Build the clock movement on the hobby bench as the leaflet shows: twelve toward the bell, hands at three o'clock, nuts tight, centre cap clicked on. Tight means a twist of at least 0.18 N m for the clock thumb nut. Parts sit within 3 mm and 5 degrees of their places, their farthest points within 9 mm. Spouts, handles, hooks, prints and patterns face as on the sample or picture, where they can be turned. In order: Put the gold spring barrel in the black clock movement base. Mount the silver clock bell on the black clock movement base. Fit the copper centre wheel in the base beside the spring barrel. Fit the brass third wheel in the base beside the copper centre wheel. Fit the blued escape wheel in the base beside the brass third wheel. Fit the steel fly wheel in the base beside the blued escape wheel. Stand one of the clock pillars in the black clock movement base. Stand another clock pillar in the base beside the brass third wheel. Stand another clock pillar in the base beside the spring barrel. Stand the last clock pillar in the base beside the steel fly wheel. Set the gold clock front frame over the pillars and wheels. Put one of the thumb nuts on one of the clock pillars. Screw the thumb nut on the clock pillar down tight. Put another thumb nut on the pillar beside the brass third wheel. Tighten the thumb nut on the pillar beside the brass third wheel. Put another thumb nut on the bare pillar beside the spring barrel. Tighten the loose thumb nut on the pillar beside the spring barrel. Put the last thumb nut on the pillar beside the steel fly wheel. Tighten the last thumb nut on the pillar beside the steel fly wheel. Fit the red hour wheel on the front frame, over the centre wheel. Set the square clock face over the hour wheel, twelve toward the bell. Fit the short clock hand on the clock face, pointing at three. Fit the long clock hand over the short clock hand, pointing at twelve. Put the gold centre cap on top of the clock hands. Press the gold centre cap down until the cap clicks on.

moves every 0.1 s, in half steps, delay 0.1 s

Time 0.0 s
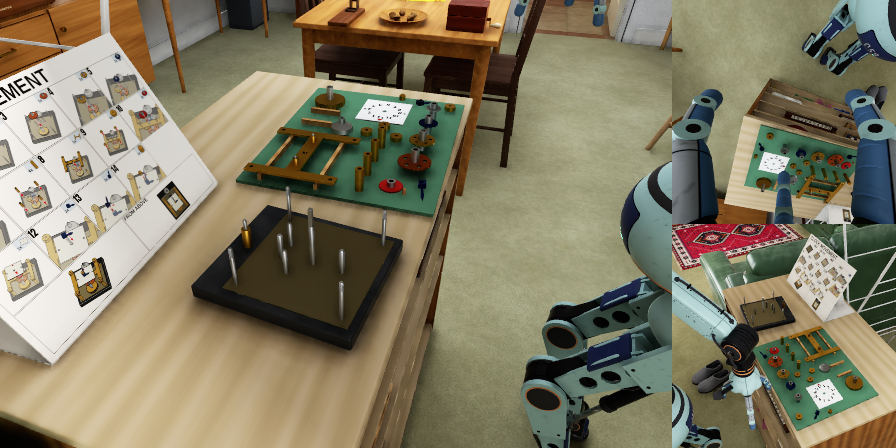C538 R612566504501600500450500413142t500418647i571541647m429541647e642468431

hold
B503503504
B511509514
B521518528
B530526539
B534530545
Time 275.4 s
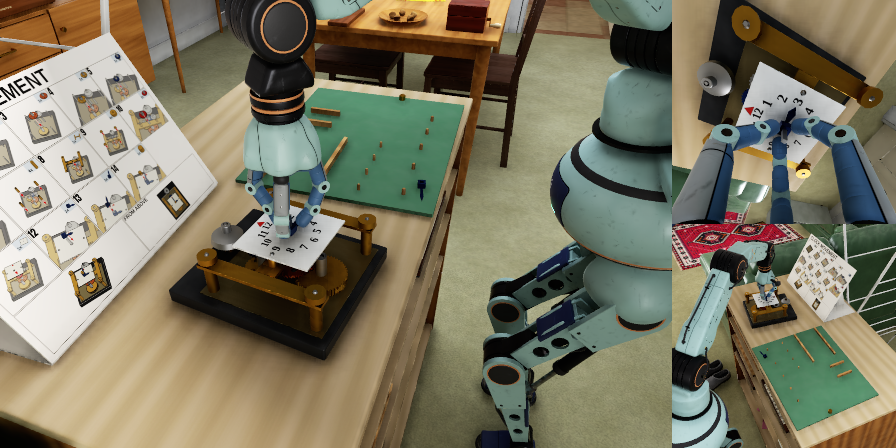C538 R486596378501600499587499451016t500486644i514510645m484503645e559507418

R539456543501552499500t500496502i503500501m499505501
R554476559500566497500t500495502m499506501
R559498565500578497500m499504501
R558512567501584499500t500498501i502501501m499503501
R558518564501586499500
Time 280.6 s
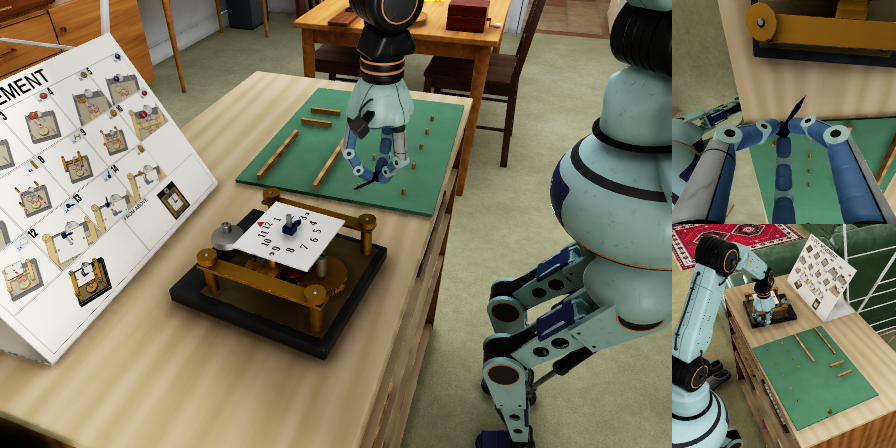C538 R513599408501600500452500588013t500486646i513507646m487507646e576486435

R426464416500588500500
R423462413500586500500
R423464416499578501500
R430468423499562501500
R446480441499542501500
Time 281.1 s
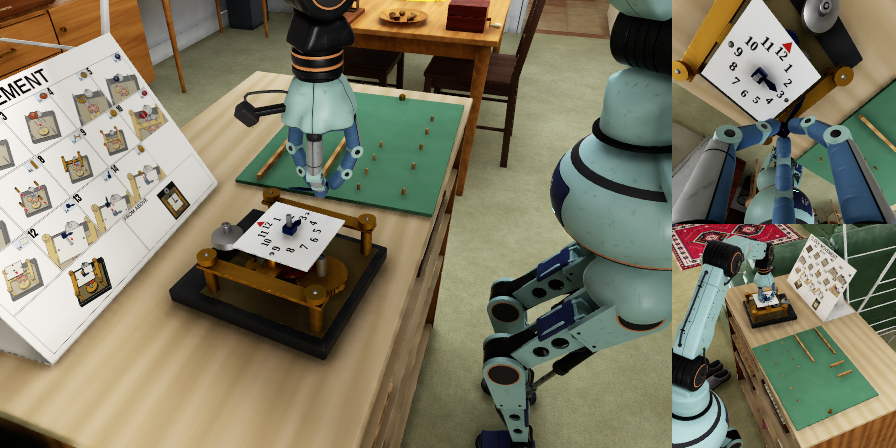C538 R492589386501600500527499596013t500486646i513507646m487507646e564500422

R466498464499524501500
R482506481499510501500
R492506491500504500500
hold
R499500499499500501500
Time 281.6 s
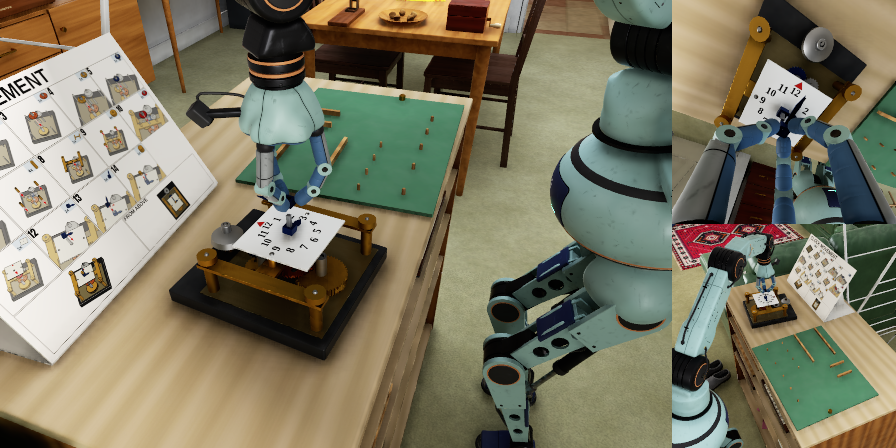C538 R486589378501600500543499590013t500486646i513507646m487507646e560507418

hold
hold
hold
R500508500501500501500
R500514500504500502500
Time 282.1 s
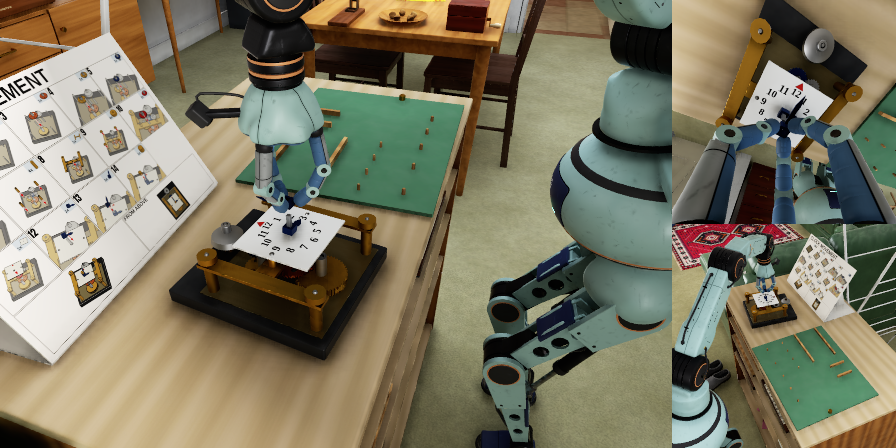C538 R486589378500600500543500590013t500486646i513507646m487507646e560506418

R501516501
R500514500501498501500
R500512500
R500510500500500500500
Ri494498497
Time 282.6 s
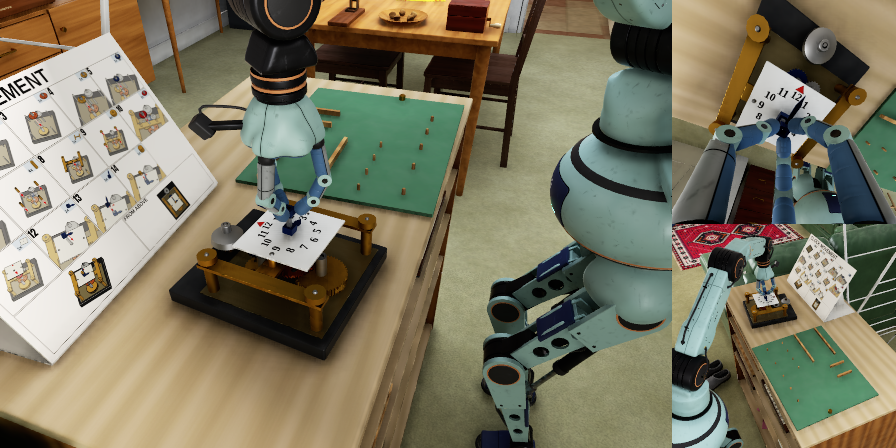C538 R486593378499600502542499591013t500486646i513507646m487507646e559507418

hold
hold
Rt500509496i487494493m513494493
Rt500516492i478489486m522488486
Rt500520489i474486481m527486481
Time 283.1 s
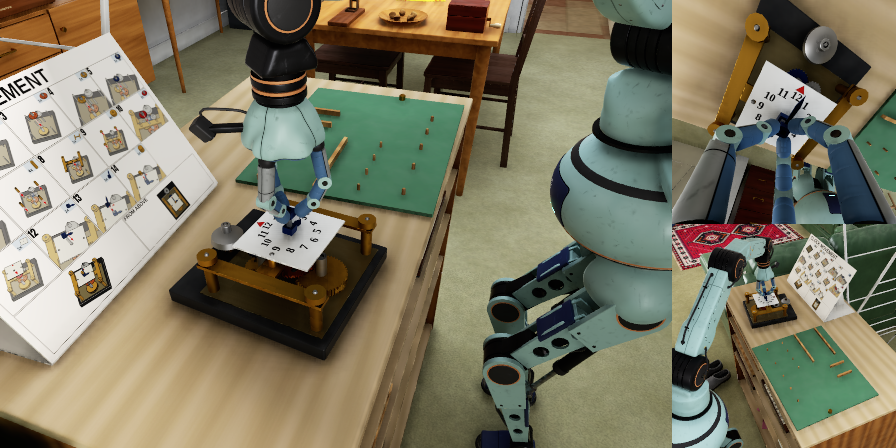C538 R486593378499600501542499591011t500487645i512507645m487507645e559507418

Ri474486481m526486481
R501504501t500519489
R501508501i473486480m526489481
R501514501m526491482
R501524501
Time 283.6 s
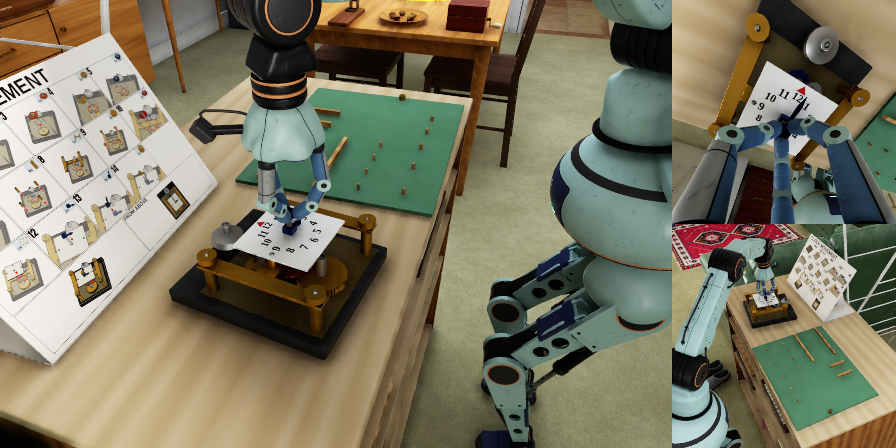C538 R486594378499600501542499591009t500489644i512507645m488503644e559507417

R501528504
R501524504t500517490i474486481m527493483
hold
R501508504
R501502504
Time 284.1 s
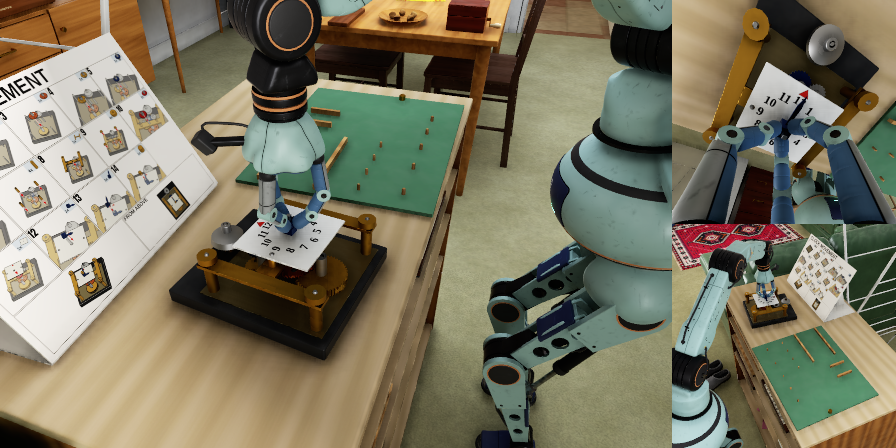C538 R485597378499600501542499591009t500489644i512507645m488503644e559508417

Ri474485481m527494483
hold
Rm528495482
hold
Rt500509496i486492492m514496493
Rt500499500i499500500m500499500
Rt500498500i502501500m498501500
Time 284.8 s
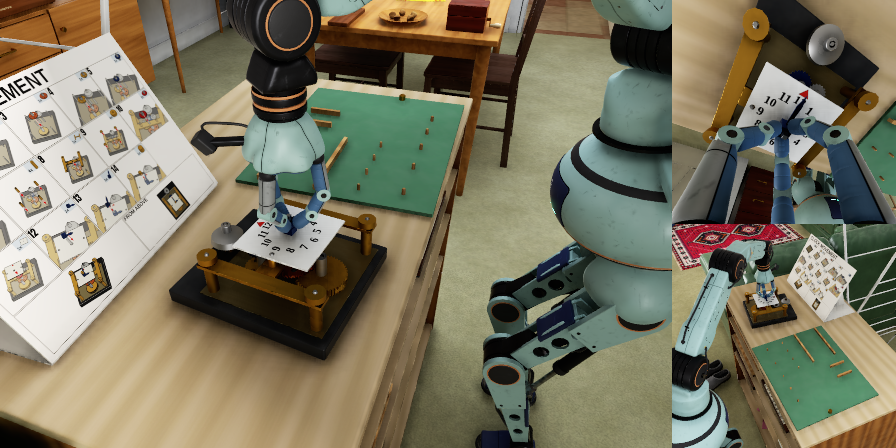C538 R486597378499600501542499591010t500488645i512507645m488503645e559508417

Rt500497500i503502500m497502500
hold
R501502501t500499499m499502500
Ri501501500
hold
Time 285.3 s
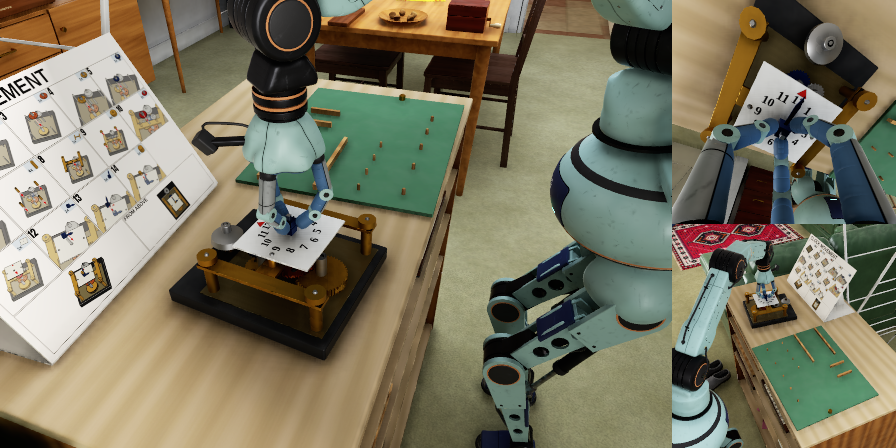C538 R486597378499600502542499591018t500484645i515508646m484505645e559508417

R500490500
R500474500
R507464516500504500500
R516460543500508500500t500499500m499502500
R525468576500512500500t500497501i501501500m499503501
